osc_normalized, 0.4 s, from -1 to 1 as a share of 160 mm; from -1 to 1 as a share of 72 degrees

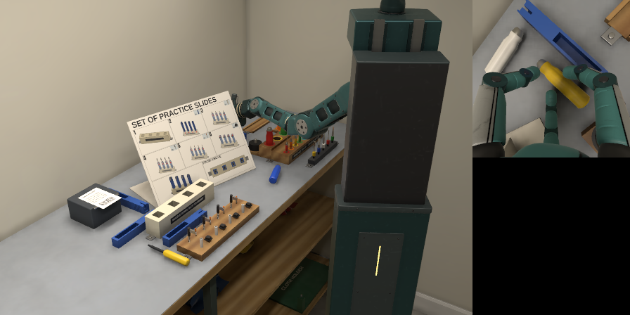R 578 481 46, 46 32 -83, -20 -87 -44, 39, tips 0 -27 152, 24 14 153, -24 14 152. Base. Camera -1316 272 922, 88 8 -46, 8 -100 -2

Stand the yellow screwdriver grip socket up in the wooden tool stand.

[-0.001, 0.000, -0.065, 0.000, 0.000, 0.000, 0.47, 0.000, 0.000, 0.000, 0.000, 0.000, 0.000, 0.000, 0.000, 0.000, 0.000, 0.000, 0.000]
